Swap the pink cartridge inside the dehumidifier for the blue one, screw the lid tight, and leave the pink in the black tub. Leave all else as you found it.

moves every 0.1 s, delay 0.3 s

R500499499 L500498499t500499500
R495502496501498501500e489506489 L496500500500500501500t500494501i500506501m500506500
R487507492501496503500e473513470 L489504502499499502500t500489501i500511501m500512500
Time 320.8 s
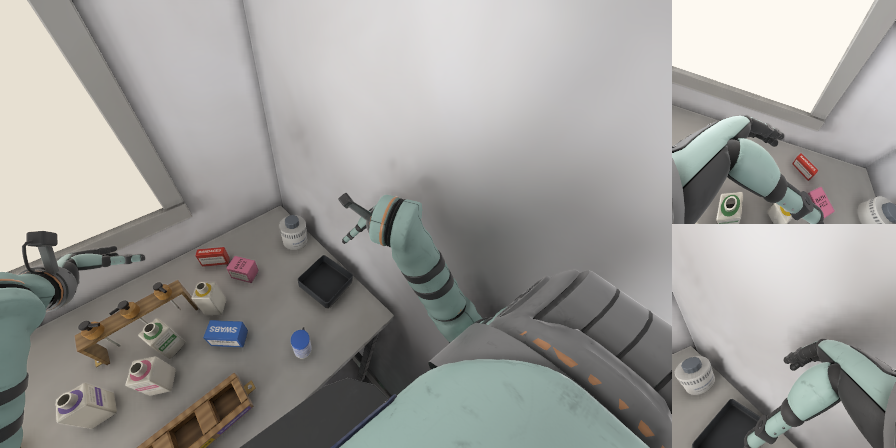C547 R512609350450583525557510581081t513490603i518589604m503590605e563624291 L399600323545555570589472464081t513510603i518411604m503411605e404614223

R479511486502494505500e462516453 L482507503497498503500t500492502i500506502m500505500
R473513481504492506500e476510452 L477509504497497504500t500478502i500514502m500508500
R468517478504491508500e504504465 L472513505497497506500t500497500i500503500m500503500
R465519476504490509500e522499477 L469514507496497507500t500501499i500499499
R463521476504488510500e529497486 L467514508495496507500t500507498i500495498
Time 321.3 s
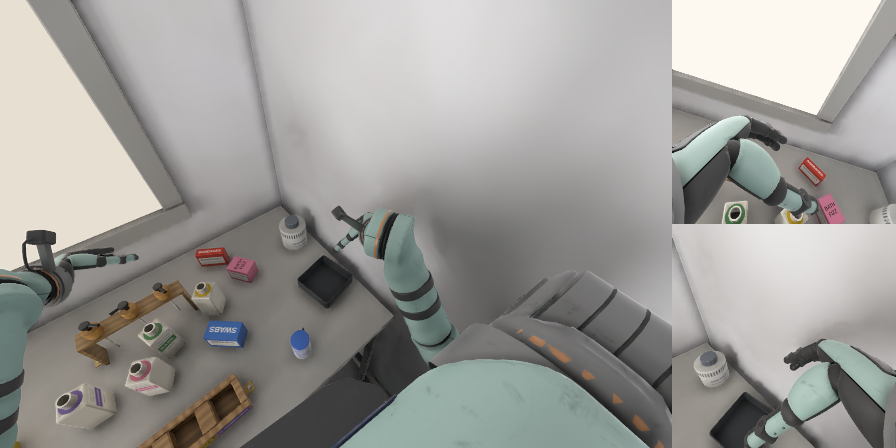C547 R504613346444580523550511586081t513490603i518589604m503590605e553629279 L393603325542558569591474467070t513501605i518419606m503419605e402612223

R461522475504488510500e529496495 L465515509495496507500t500496500i500501500m500504500
R461524475504488510500e521497494 L464516509495496507500t501478499i499513500m500509499
R461524475504487510500e509499487 L463516509495496507500t500499500i500500499m500501500
R461522474504487510500e506499493 L463516508495496508500t500507499i500497499m500497500
R461522474504488510500e504499501 L464516508495496508500
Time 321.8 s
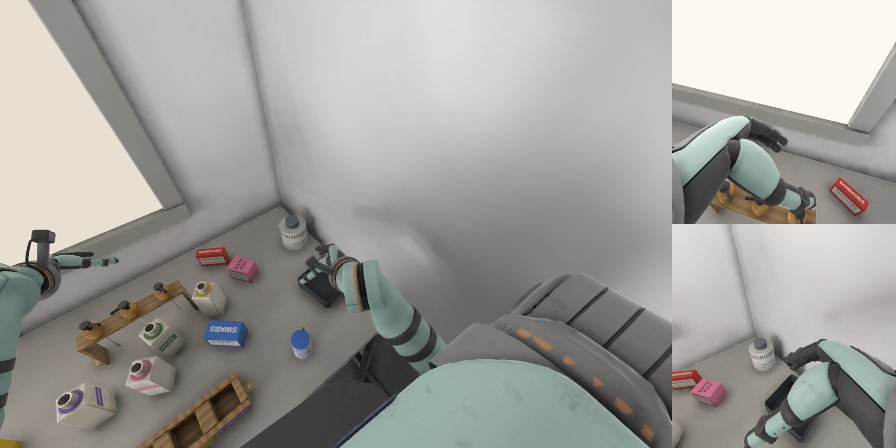C547 R483625333428568516530510595081t513490603i518589604m503590605e562629268 L374613329530569566595483474059t513495605i518423606m504424605e398608226

R462522476504488510500e500500503 L466515508495496507500
R464522477504488510500e497501508 L469514508496497507500
R467520479504489508500e494502509 L473512507497497506500
R472518482503491507500e492501511 L477510506497497505500t500501500
R478513486503493506500e493501510 L482507504497498504500
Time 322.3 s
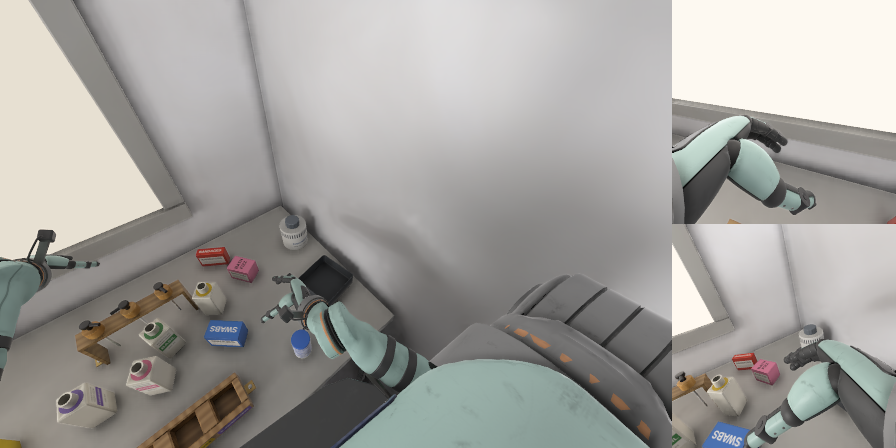C547 R461637319415552503506506600081t513490603i518589604m503590605e564628265 L354623334517578560598493482062t513498604i518423605m504423605e394601233

R484510490502494504500e494501509 L487505503498498503500
R491506494501496502500e496501507 L493502502499499502500
Re499500505
L501498499
hold
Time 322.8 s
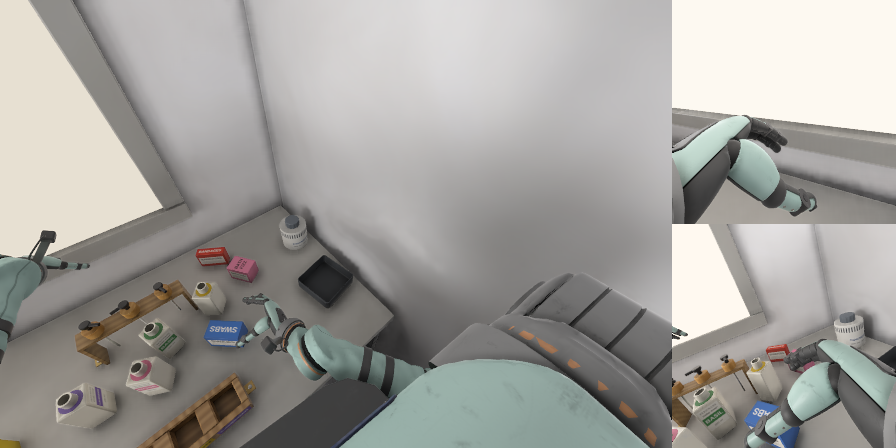C547 R447645310410542492492500600081t513490603i518589604m503590605e560629268 L343628337509582557599499486064t513499604i518423605m504423605e393595240

hold
hold
hold
R501498499 L502497499
hold
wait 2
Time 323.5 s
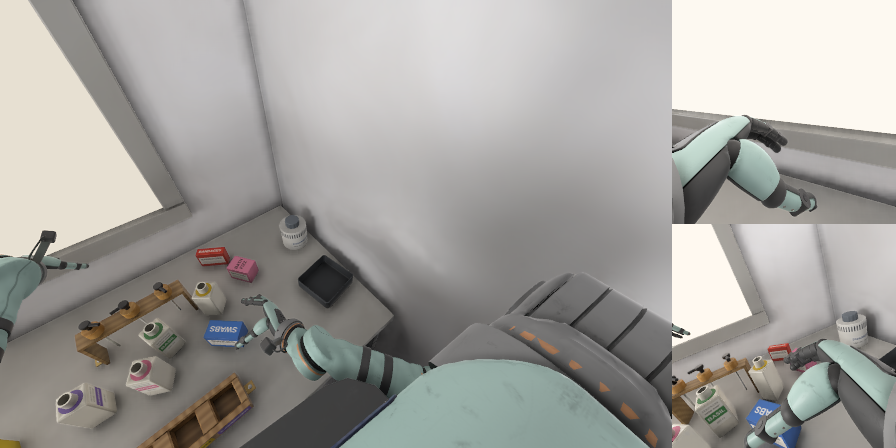C547 R447645310410542492491500600081t513490603i518589604m503590605e560629269 L342628337508582557599500486064t513499604i518423605m504423605e393594240

B499500494
R501498500 B495501480
B491502462
B489502450
B488502446
R502499499 L502497499 B489503451
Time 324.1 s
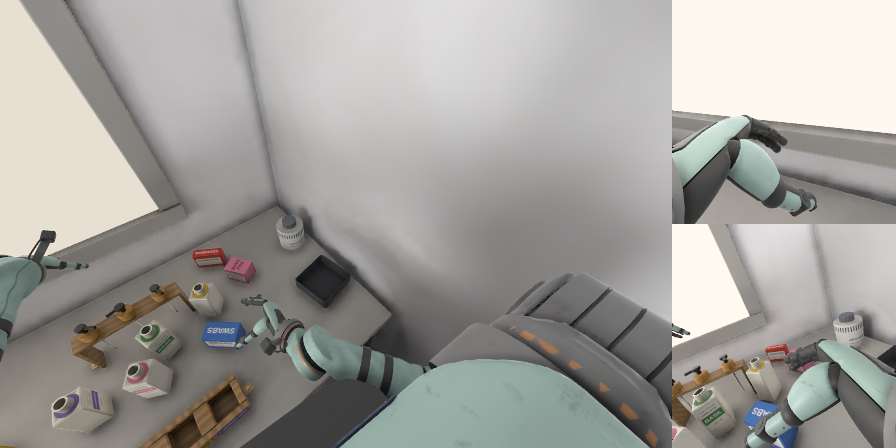C547 R447645310410542492491500600081t513490603i518589604m503590605e560629269 L343628336509582557599500486064t513499604i518423605m504423605e393594239

B492502464
B496501482
B499500490
B499500483
B497500468
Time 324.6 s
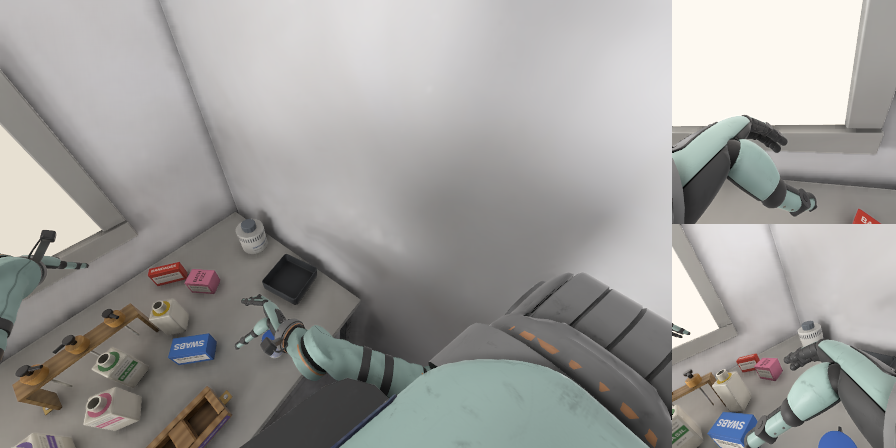C546 R447645310410542492491500600081t513490603i518589604m503590605e559629270 L342627337508582557599500486064t513499604i518423605m504423605e392594241

B495500455
B494499444
B494499435
B493500430
B493500429
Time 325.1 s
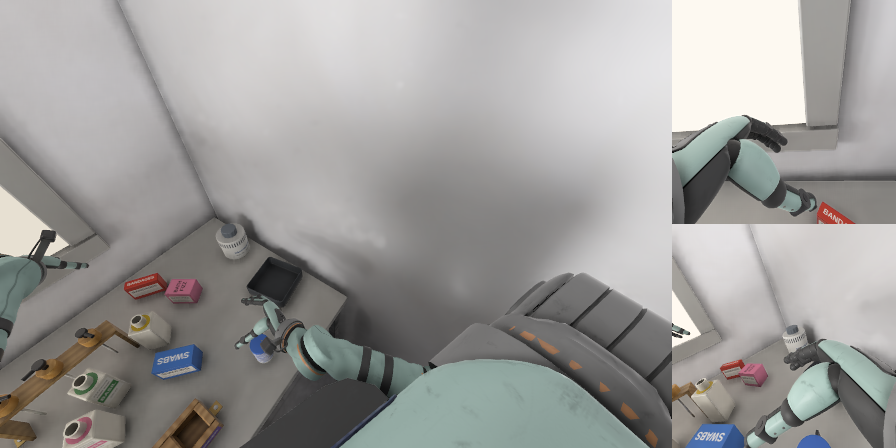C547 R448645310410543492491500600081t513490603i518589604m503590605e561629269 L343628336509582557599499486064t513499604i518423605m504423605e394594239

B493500431
B493500436
B494500444
B496499455
B497499467
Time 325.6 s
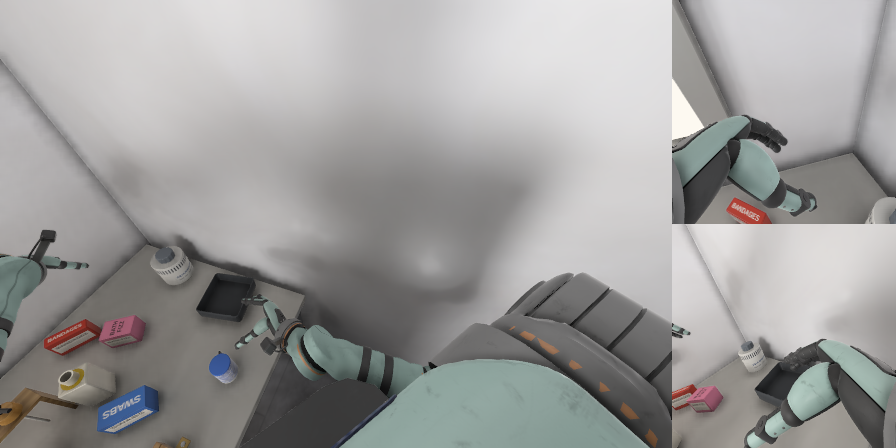C547 R447645310410542492491500600081t513490603i518589604m503590605e560629269 L342628337508582557599500486064t513499604i518423605m504423605e393594240

B498500482
hold
hold
hold
hold
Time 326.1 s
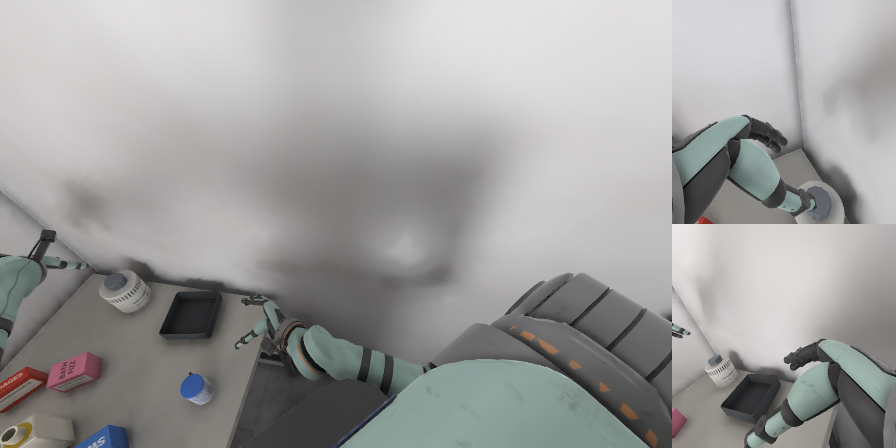C547 R447645310410542492491500600081t513490603i518589604m503590605e559629269 L342627337508582557599500486064t513499604i518423605m504423605e392594240

hold
hold
R501500500e502501508 L501500500
R501506499e506504526 L501506499e507513504
R501515499e507510538 L501515499e511526506
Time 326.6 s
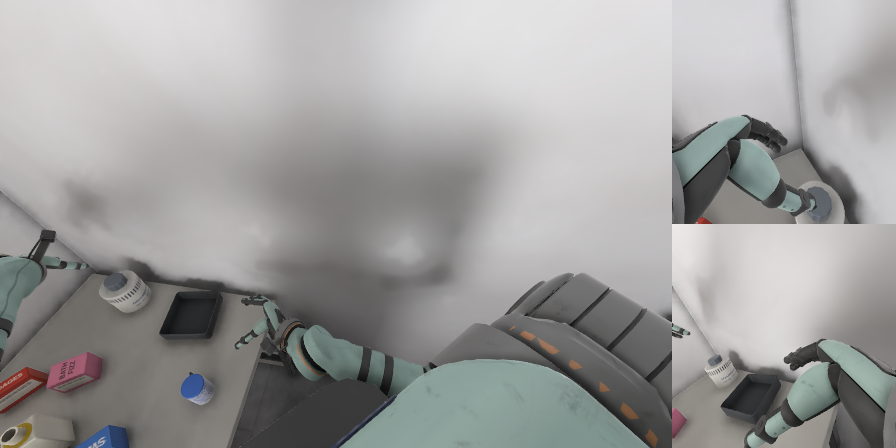C547 R447645310410542492491500600081t513490603i518589604m503590605e560629269 L343628337509582557599500486064t513499604i518423605m504423605e393594240

R501522500e505514539 L501522500e511531507
R501526501e503515534 L501526500e511531507
R501521500e501514526 L501521500e508528506
R501517499e500515521 L501517499e506526505
R501516499e499515519 L501516498e506526505
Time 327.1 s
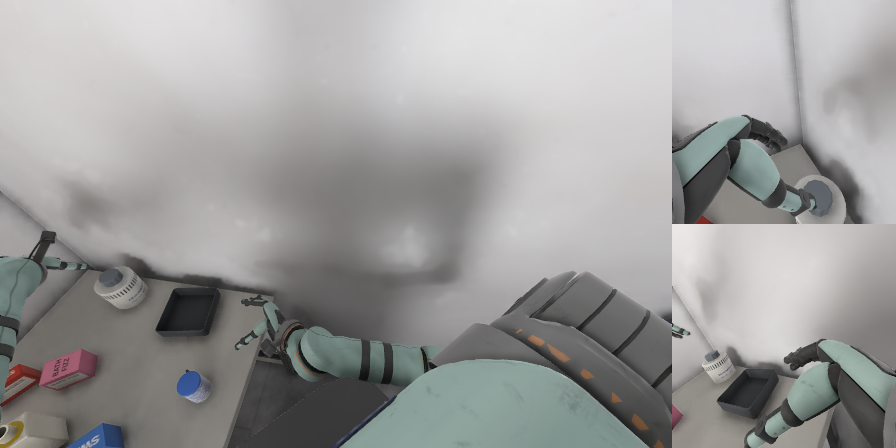C547 R448646309410542492492500600081t513490603i518589604m503590605e562627282 L343629336509582557599499485064t513499604i518423605m504423605e397597242

R501516499e498515519 L501515499e507526507
R500513499e498515520 L500511499e508526508
R500506500e498510520 L500505499e508520509
Re498502513 L501499500e506508506
hold
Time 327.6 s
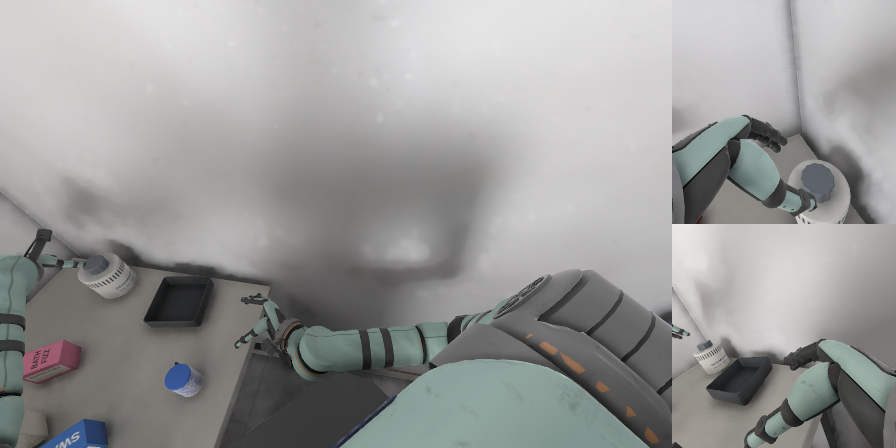C548 R449646307410542492492500600081t513490603i518589604m503590605e564623291 L345629334509582557599500485064t513499604i518423605m504423605e403601242

hold
hold
L501501500
L501506505
L502512510
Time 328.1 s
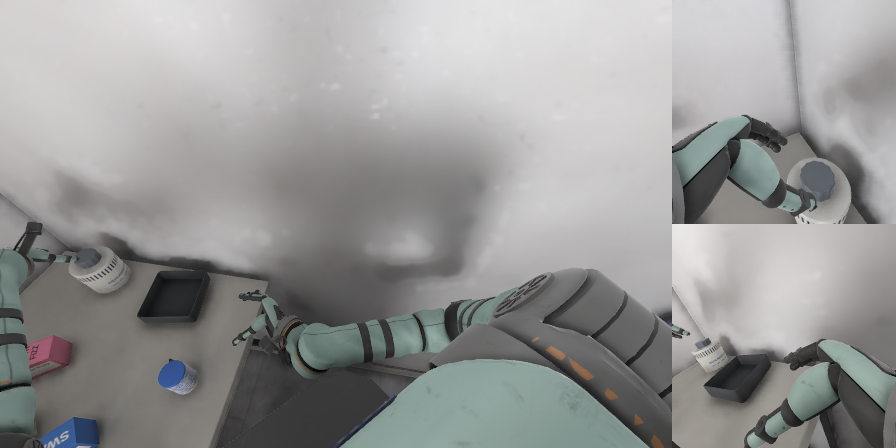C548 R450643306410542492491500600081t513490603i518589604m503590605e564621295 L345626332509582557599500485064t513499604i518423605m504423605e406602242

L502516513
L502518513500499500500
L502517510
L502514506
L502511503
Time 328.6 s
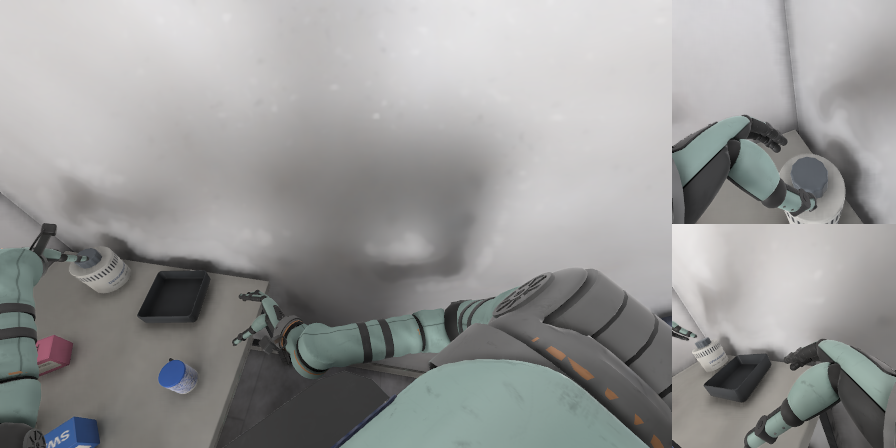C548 R450644306410542492491500600081t513490603i518589604m503590605e564621295 L346631337509582557599500485064t513499604i518423605m504423605e406600246

L501508502
hold
L501500499
hold
hold
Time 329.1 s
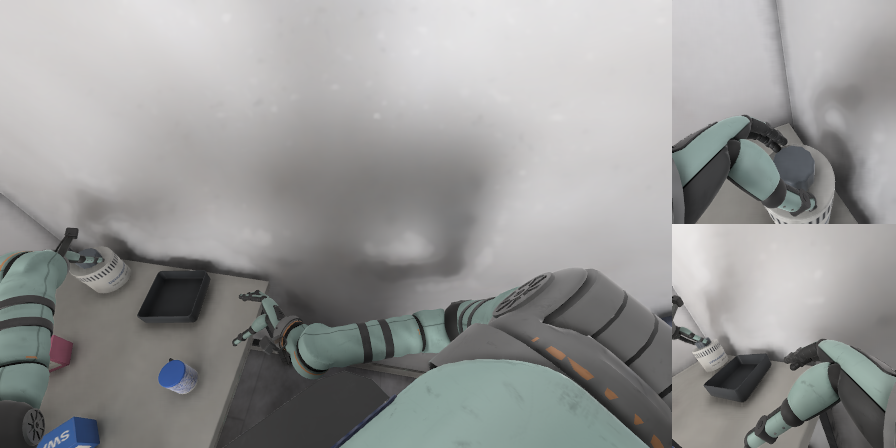C548 R450644306410542492491500600081t513490603i518589604m503590605e564621295 L346640341508582557599500486064t513499604i518423605m504423605e406595250

Lt500496500i500503500m499503500
Lt500494500i500505500m499505500
Lt500494500i500505500
L501499499t500494500i500505500m500505500
Lt500495500i500505500m500505500
Lt500495500i500505500m500505500
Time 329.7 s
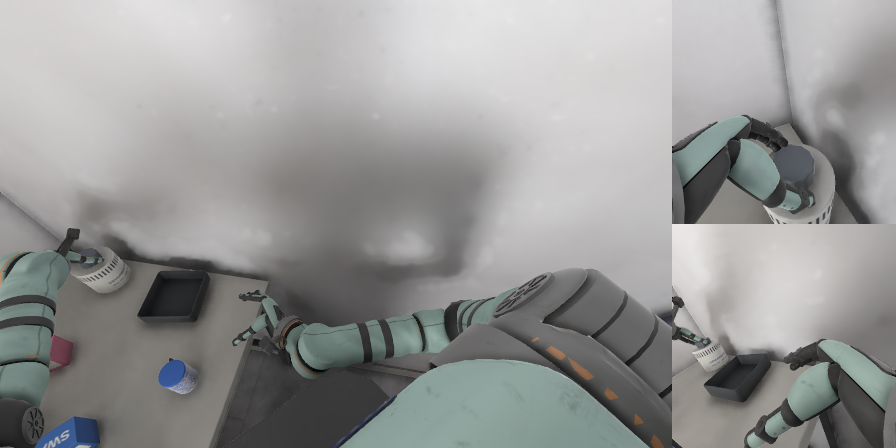C548 R450644306410542492491500600081t513490603i518589604m503590605e564621295 L346640341508582557599500486058t513495604i517426605m504424605e406595250

L501499499500500500500t500495500i500505500m499505500
Li500505500m499505500
Lt500501500i500505500m499505500
Li501500500
Li500499500m500505500
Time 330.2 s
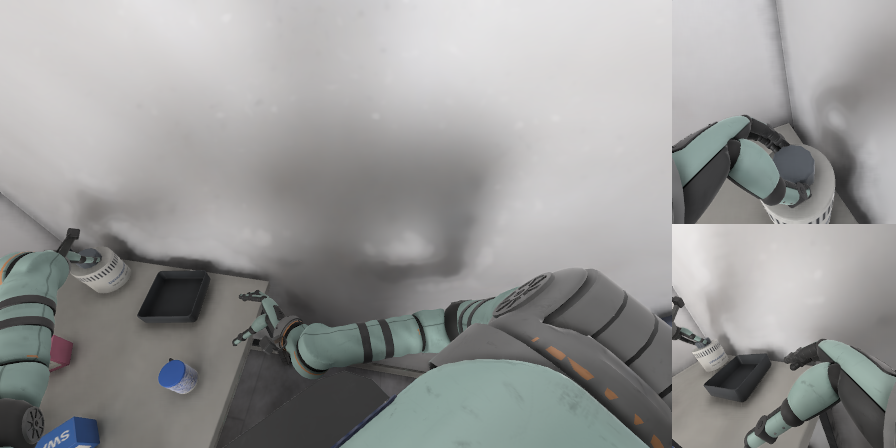C548 R450644306410542492491500600081t513490603i518589604m503590605e564621295 L346640341508582557599500486046t513489604i517433605m504429605e406595250

hold
Lm500505500
Lm500505500
hold
Lm499505500
Lt500493500i500504500m499502500
Lt501480497i500512498m500506499
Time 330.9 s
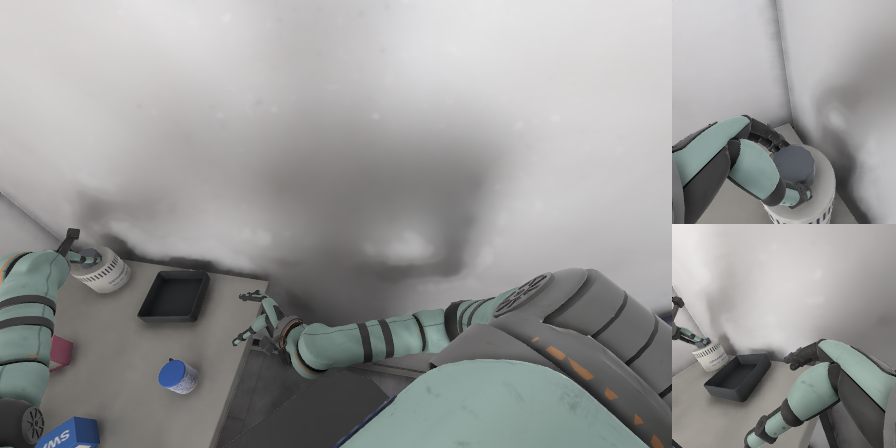C548 R450644306410542492491500600081t513490603i518589604m503590605e564621295 L346640341508582557599500486045t513491604i518433605m504434605e406595250

Lt502469493i500520496m500510498
Lt503468491i500520495m500511497
Lt503467490i499522494m500513496
hold
Lm500513497
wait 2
L501490499
L501480499500501500500
L501469499t502471492i500520495m500511497
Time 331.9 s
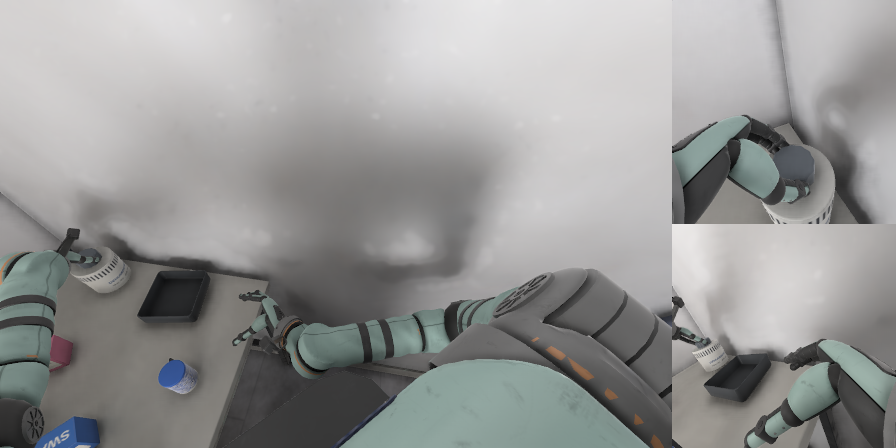C548 R450644306410542492491500600081t513490603i518589604m503590605e564621295 L346640341508582557599500486039t513487605i518435605m504435605e406595250

L504462497500501500500t501477495i500516497m500509498
L517463492500502500500t502474493i500518496m500510497
L531470486500503500500t502470492i499520496m500511497e509522484
L540481481t503467490i499522494m501513496e508527476
L545491479500502500500e506526471
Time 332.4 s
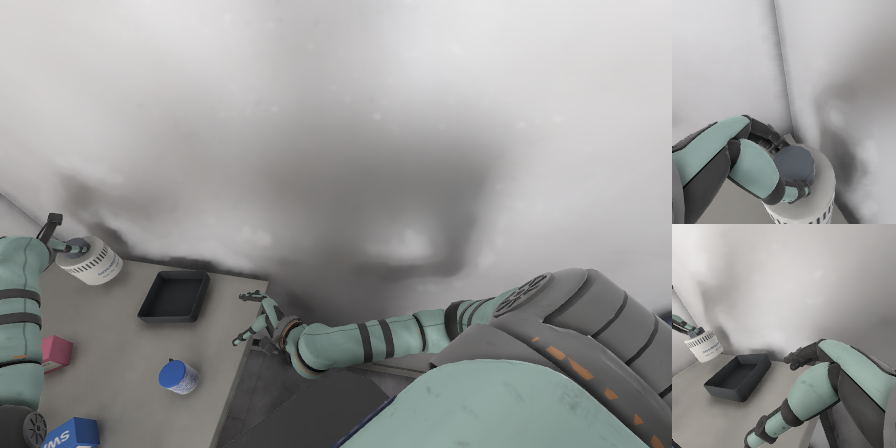C548 R450644306410542492491500600081t513490603i518589604m503590605e565621295 L348626340509582556599500485040t512487605i518435605m503435605e407597249

L547497479500503500500e509524472
L548498479500503499500e511521474
L549499479500503499500e512519476
L548500479e511516477
L548499479500502499500e511514479
